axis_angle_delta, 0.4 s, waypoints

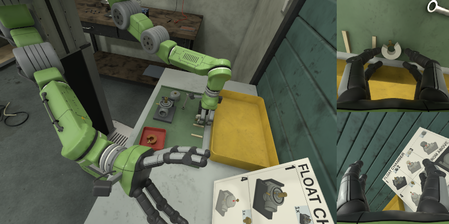R 671 -357 293, 99 -1 11, 9 -59 -80, 126, tips 18 -74 147, 18 74 147, -18 74 147, -18 -74 147. L 622 87 33, 0 0 -100, -34 94 0, 50, tips 18 33 146, 18 -33 147, -18 -33 147, -18 33 147. Base. Camera 657 -460 591, -26 64 -72, 90 43 7

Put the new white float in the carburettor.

right position: 0.0 0.0 0.0; thumb: 0.0 0.0 0.0; index: 0.0 0.0 0.0; middle: 0.0 0.0 0.0; ring: 0.0 0.0 0.0
left position: -0.1 0.3 -0.4; gripper: 5.0; thumb: 0.0 0.0 0.0; index: 0.0 0.0 0.0; middle: 0.0 0.0 0.0; ring: 0.0 0.0 0.0
base: 0.0 0.0 0.0
